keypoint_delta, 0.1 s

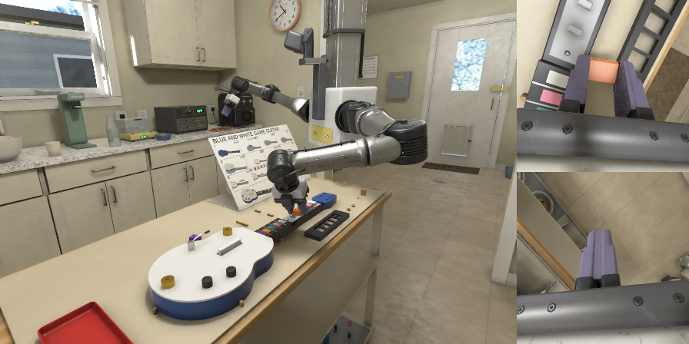R -183 103 1562, -50 85 -15, -35 -4 94, 0. L 108 345 808, 32 86 40, 89 -13 -43, 29. Base. Camera 436, -1 27 96, 100 3 0

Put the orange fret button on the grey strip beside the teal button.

R500500500 L506506545473507507527496489 B500500500
